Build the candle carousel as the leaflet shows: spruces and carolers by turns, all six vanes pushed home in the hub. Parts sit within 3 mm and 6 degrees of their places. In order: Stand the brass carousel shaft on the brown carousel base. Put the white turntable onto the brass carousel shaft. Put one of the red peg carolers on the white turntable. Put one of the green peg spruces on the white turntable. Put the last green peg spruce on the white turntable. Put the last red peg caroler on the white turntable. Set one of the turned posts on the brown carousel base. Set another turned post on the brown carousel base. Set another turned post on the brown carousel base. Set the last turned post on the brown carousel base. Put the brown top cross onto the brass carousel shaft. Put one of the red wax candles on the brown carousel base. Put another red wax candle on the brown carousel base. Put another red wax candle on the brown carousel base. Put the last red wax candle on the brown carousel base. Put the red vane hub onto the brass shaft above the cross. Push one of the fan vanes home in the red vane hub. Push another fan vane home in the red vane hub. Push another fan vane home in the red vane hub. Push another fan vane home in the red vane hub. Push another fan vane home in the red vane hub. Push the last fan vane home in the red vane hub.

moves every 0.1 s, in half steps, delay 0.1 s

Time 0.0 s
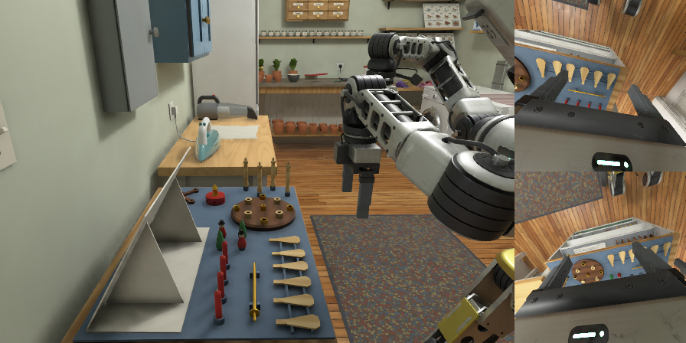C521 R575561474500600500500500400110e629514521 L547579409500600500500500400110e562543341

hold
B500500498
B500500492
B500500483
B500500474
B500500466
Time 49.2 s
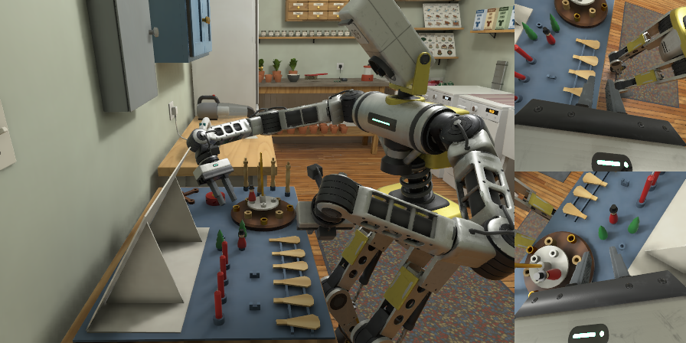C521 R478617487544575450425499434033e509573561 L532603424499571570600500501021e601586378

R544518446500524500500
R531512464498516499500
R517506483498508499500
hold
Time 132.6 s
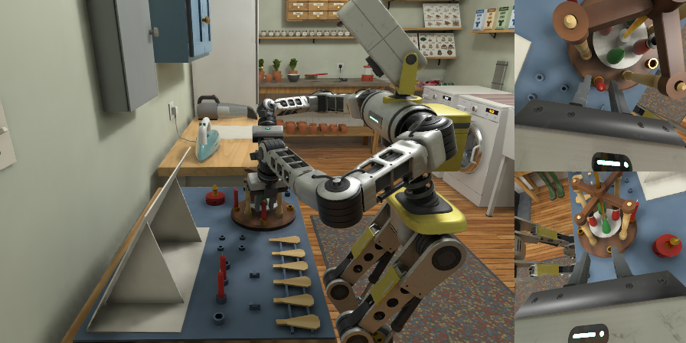C521 R508603544500571429400500499039e568565623 L503623490490594534596500527032e539577406

R508500507 L501492492
R520500520 L501478479
R539500538 L501464464
R555500553 L501460453497502501500
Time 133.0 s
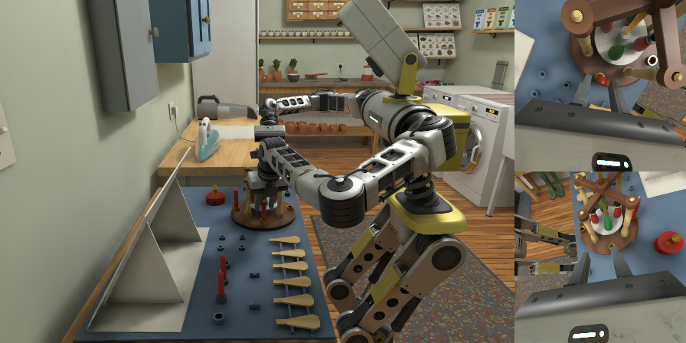C521 R512603548500571429400500499039e574564626 L504619486490594534596500527032e541575403

R565500561 L491466439494508500500
R566498563 L473476424490516498500
R555498553 L459486410485522499500
R539500538 L453490403482524497500
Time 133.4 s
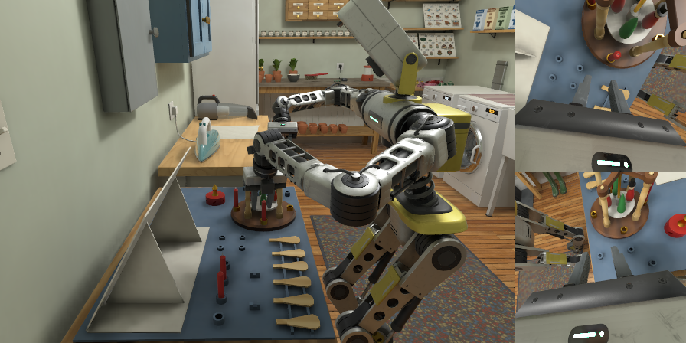C521 R525602561500571429400499500039e591557630 L499613470494596528599502517032e544570396

R524502522 L452492401481526499500
R509502510 L451494398481526499500
L451498398481526499500
L451504398481528499500
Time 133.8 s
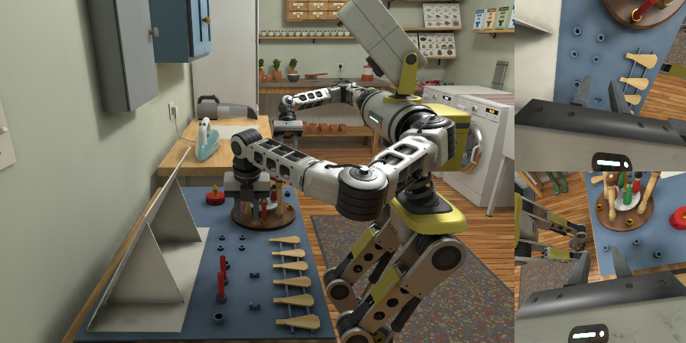C521 R528603564500570429400500499039e595556630 L490612451499598517600501500032e545567395

R500500500 L451512402480528501500
L452520407482526502500
L461522423484520503500
L472518444489516502500
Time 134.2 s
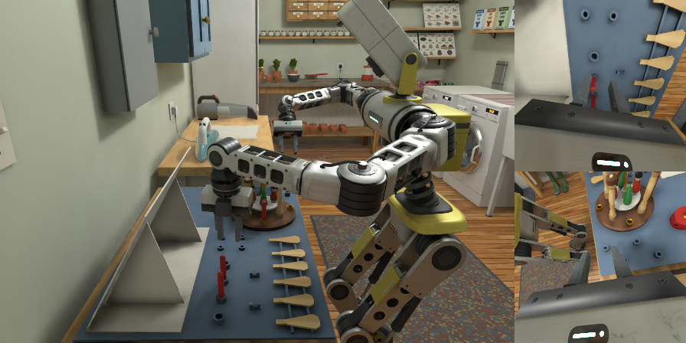C521 R528603564500571429400500499039e595556630 L480615429501600504598500479032e544565395

L482512468493510502500
hold
hold
L500500500499500502500
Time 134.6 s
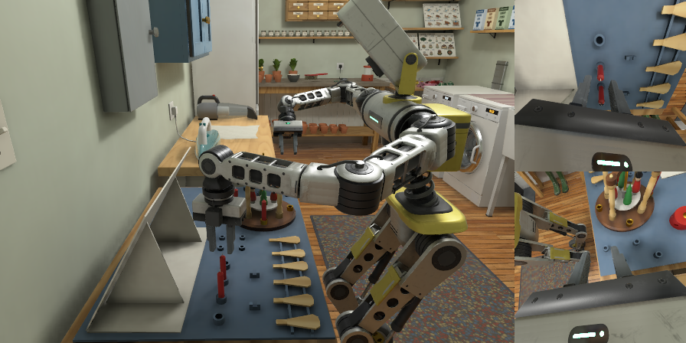C521 R528603564500571429400500499039e594556630 L478617424501600501597500475032e544565396

L500500500
hold
hold
hold
L500514500
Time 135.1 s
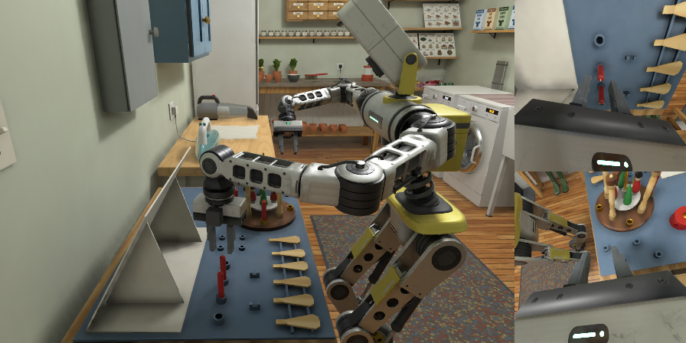C521 R528603564500571429400500499039e594556630 L478617424500600500597500475032e544565396

L500528500
L501538498
L501538498
L500532500
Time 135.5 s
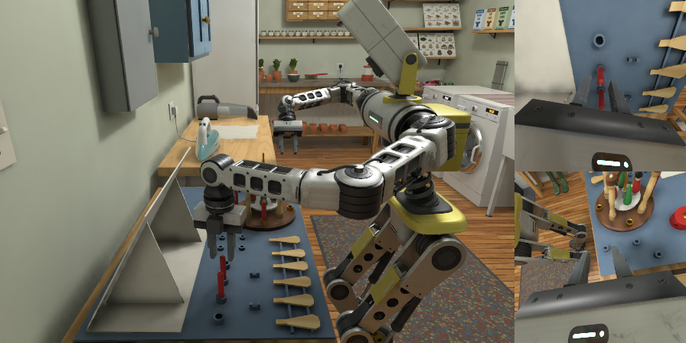C521 R528603564500571429400500499039e594556630 L478624424500600500597500475032e544567396

L500526500
L500514500
hold
hold
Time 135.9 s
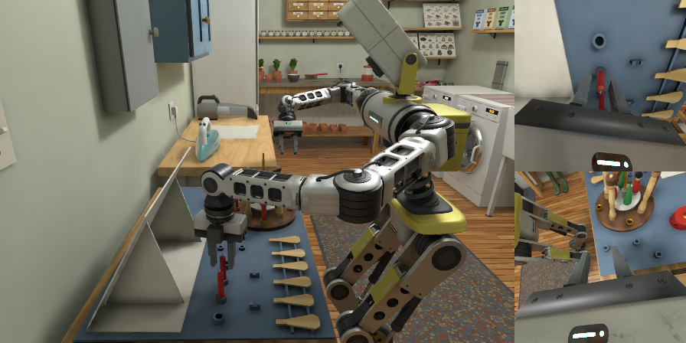C521 R528603564500571429400500499039e594556630 L478627424500600500597500475032e544569396

L500500500
L500500500500500500467
hold
hold
hold
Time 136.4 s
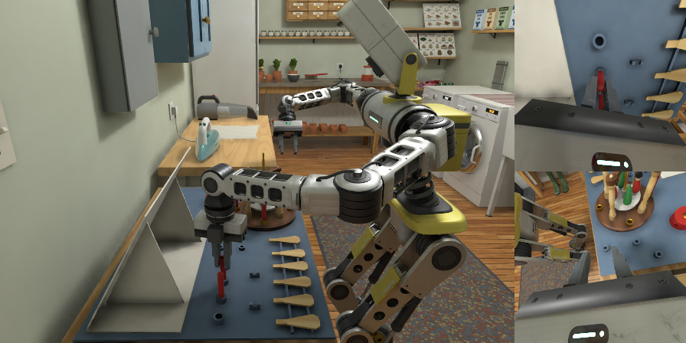C521 R528603564500571429400500499039e594556630 L478627424500600500597500475013e544569396

L500496500
L500478500
L499456504
L495440519
L492430538
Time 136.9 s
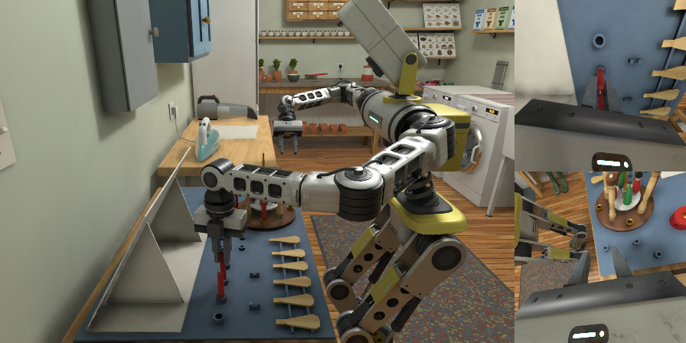C521 R528603564500571429400500499039e594556630 L478623424500600500597500475012e544567396

L489422558
L486418570e465458542
L484418575
L484418577
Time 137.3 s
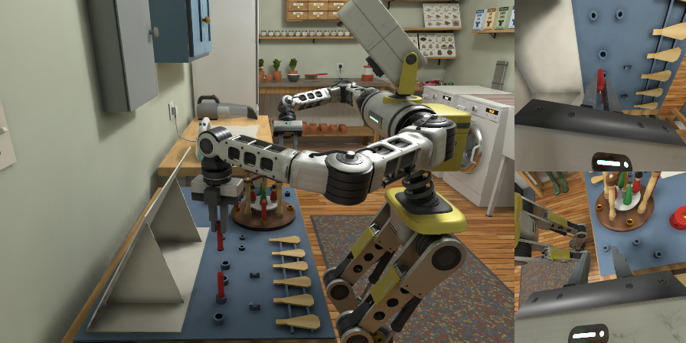C521 R528603564501571429400500499039e594555630 L475604437500600500597500475012e537558404

L489422579
L496426584500498500500
L506440592500496500500
L516454600500494500500e483462558
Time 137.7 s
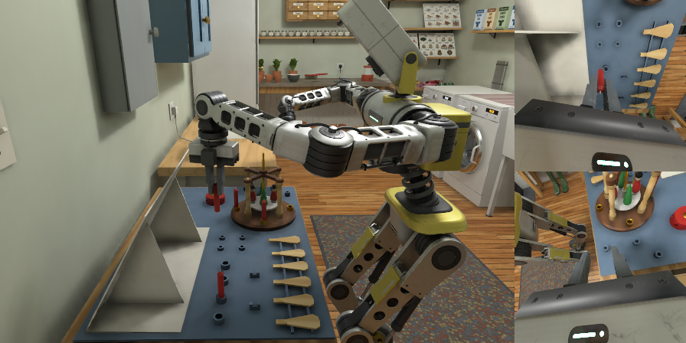C521 R528603564501571429400500499039e594555630 L473588455500600500597500476012e530550417

L529472603500492500500e487466551
L538484604502490501500e489482547
L544496604502490501500
L547500603500490500500
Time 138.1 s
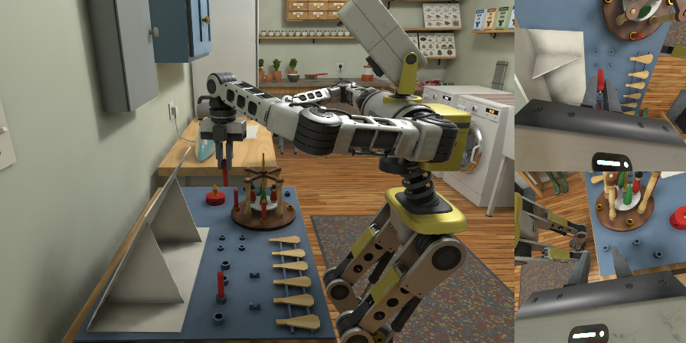C521 R528603564501571429400500499039e594556630 L478583474500600500598500481012e528545425

L547502603500490500500
L547500603500490500500
L547498603500490500500
L547500603501490498500
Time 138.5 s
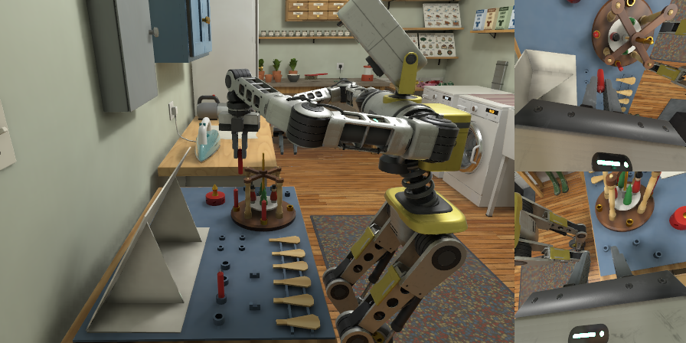C521 R528603564500571429400500499039e594556630 L489583499500600500599500490012e526544442

L547502603503490499500
L545504602502490501500
L542522597500492500500
L540546588500492500500
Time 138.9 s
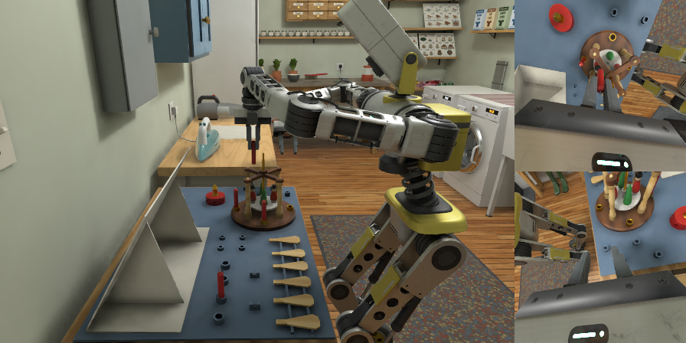C521 R528603564501571429400500499039e594556630 L497583518500600500600500496012e527544455

L527576564502494501500
L516596536502496501500
L507604515
L502600505
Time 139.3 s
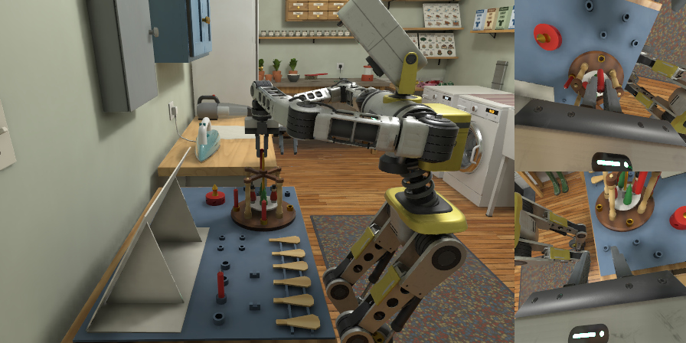C521 R528603564501571429400500499039e594556630 L503600533500600500600500501012e528554466

L500578500
L499552497
L498526499
L500508500
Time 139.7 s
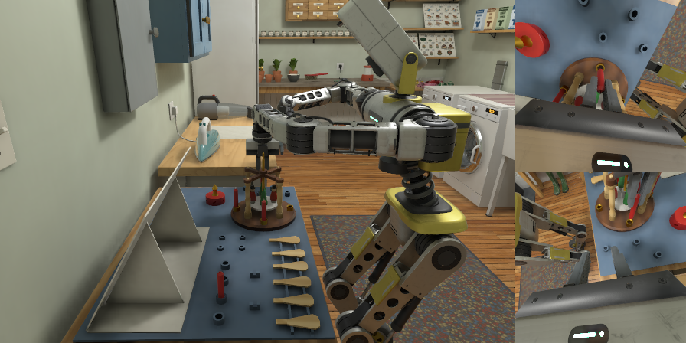C521 R528603564500571429400500499039e594556630 L503614533500600501600500501012e528559465

hold
hold
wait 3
L500510500
L500520500499500502500
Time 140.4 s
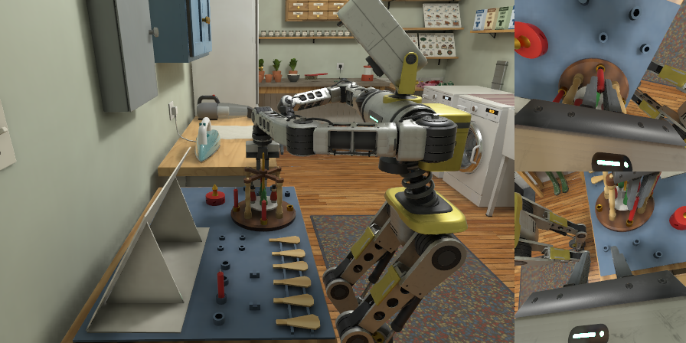C521 R528603564500571429400500499039e594556630 L503616533500600501600500501012e528560465

L500524500
L500520500
L500520500
L500520500
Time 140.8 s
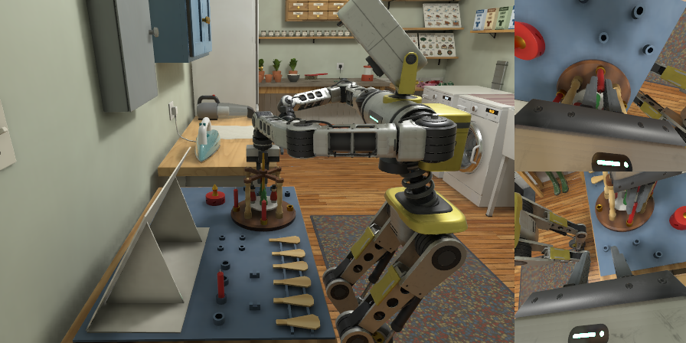C521 R528603564500571429400500499039e594556630 L503620533499600500600501501012e528562465

hold
hold
hold
L498502499500500500514
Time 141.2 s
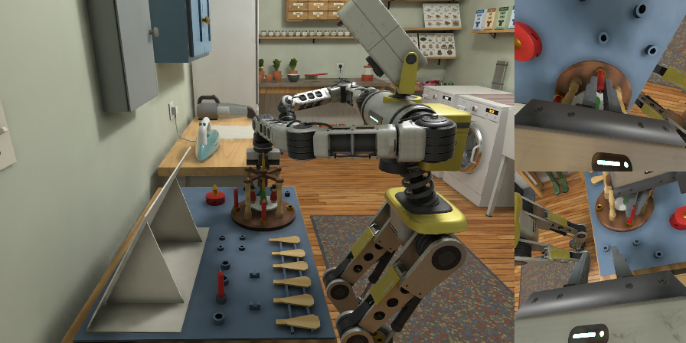C521 R528603564500571429400500499039e594556630 L503622533499600500600501501012e528563465

L498502499500500500510
hold
hold
L502490507
L500472517
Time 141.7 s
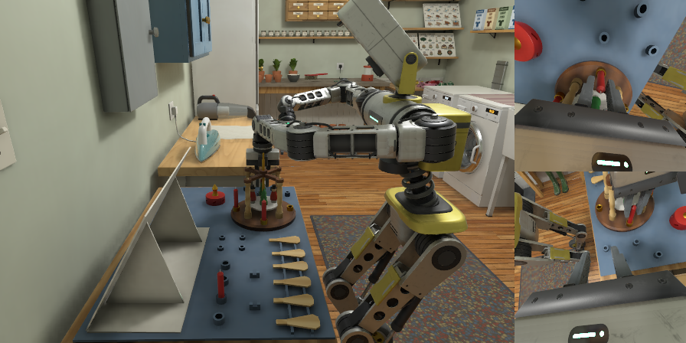C521 R528603564500571429400500499039e594556630 L503622533499600500600501501022e528563466

L499456525
L498446527
L491438514502494501500
L480428490504488500500
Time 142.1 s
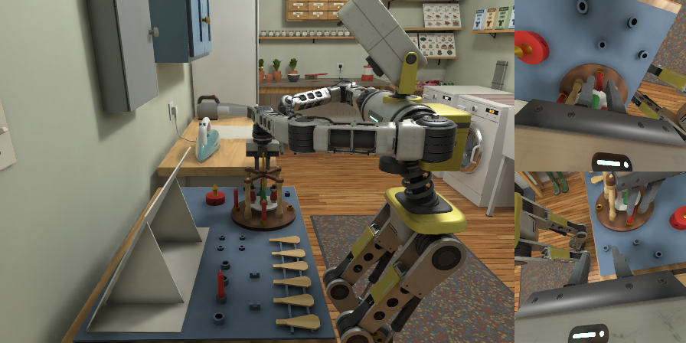C521 R528603564500571429400500499039e594556630 L503612538499600501600501501022e530557471

L465422468504482500500
L457418456504480500500
L454416451506478502500
L456416447506478502500
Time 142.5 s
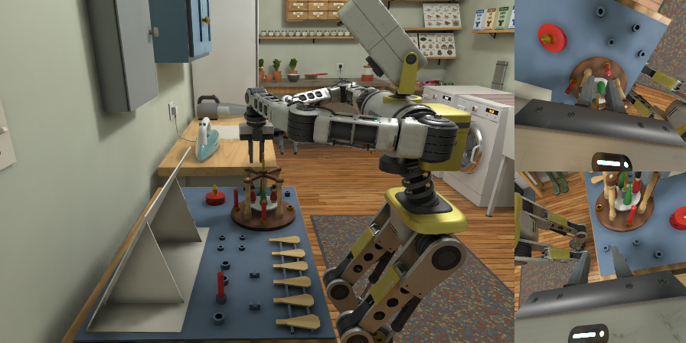C521 R528603564500570429400500499039e594556630 L495596531499600504599501514022e528548464

L455420443506476502500
L455426438506476500500
L457436426506476500500
L462450415506476502500
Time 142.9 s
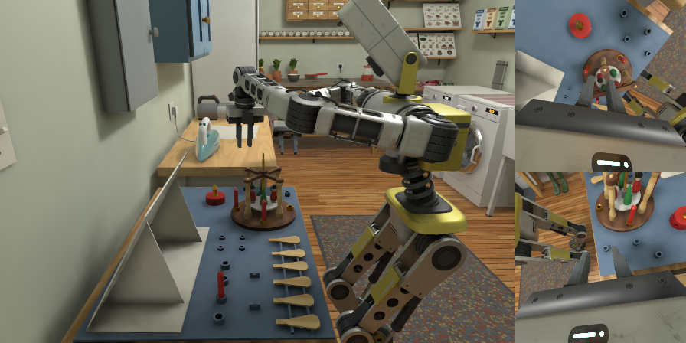C521 R528603564500570429400500499039e594556630 L487581520497600508596501529022e527542457

L468468404505476504500
L472484398505476504500
L476494395506476502500
L476500393506476502500
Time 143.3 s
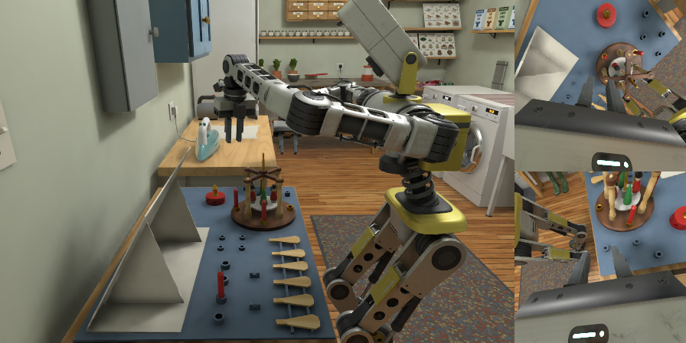C521 R528603564500570429400500499039e594556630 L480573497492599511588502548022e527540435

L476502393504478501500
L476500393503478503500
L478500395503478503500
L478500393505478504500
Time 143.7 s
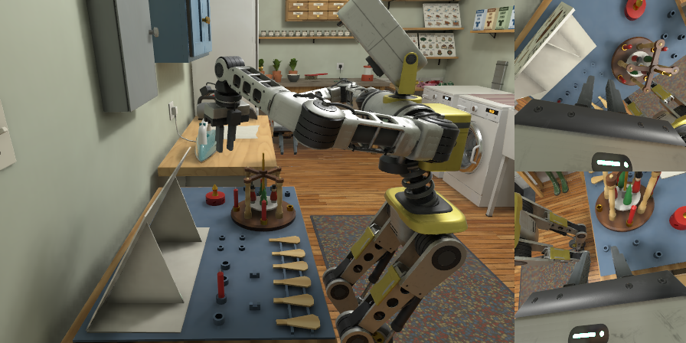C521 R528603564500570429400500499039e594556630 L476573477488598513580501560022e530542421

L478502393505478504500
L478502393505476504500
L481512397505476504500
L486526396505476504500
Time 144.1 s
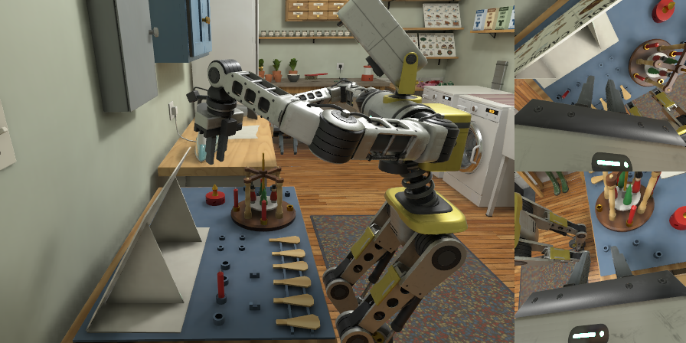C521 R528603564500570429400500499039e594556630 L471573452482597515567501575022e538545404

L494544402503476503500
L501560413503474503500
L507574424504476506500
L513584432502476505500
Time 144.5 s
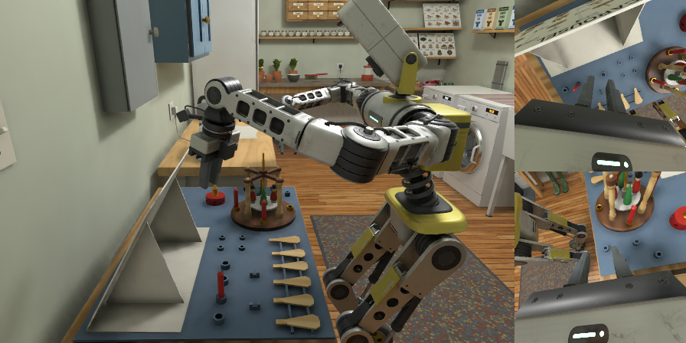C521 R528603564500570429400500499039e594556630 L470582434478597514554500584022e544550395

L517588438502476505500
L518588441502478505500
L518586441502478505500
L517582444502478505500
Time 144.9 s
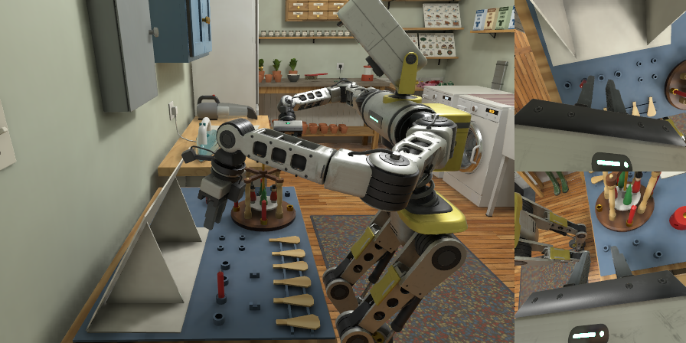C521 R528603564500570429400500499039e594556630 L474600420472595511539500592022e555558385

L513570454502482505500
L511550466501488503500
L506530479501494503500
hold
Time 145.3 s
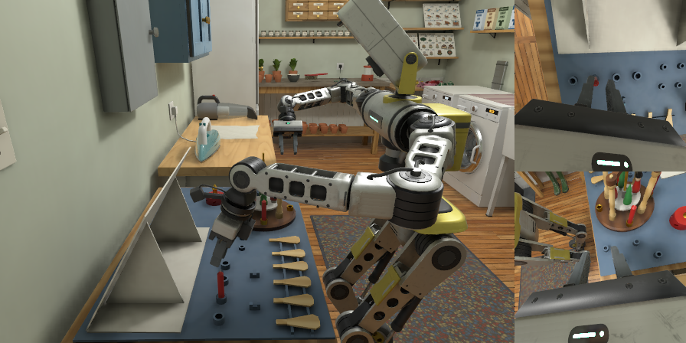C521 R528603564500570429400500499039e594556630 L477615410467594509526500597022e563563380

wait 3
L500500500
hold
hold
L500514500500498500510
